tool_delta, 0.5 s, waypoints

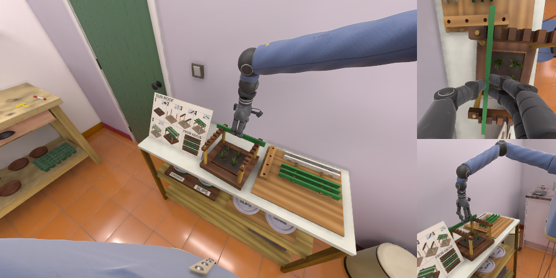R 162 544 600, 1 100 3, -56 3 -83, 4, tips 0 -13 175, 15 13 177, -15 13 177. Base. Camera 746, 0 71 71, 100 0 0

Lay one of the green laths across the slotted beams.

R501500507500500500496t500523488i500481492m500481491 B500500500
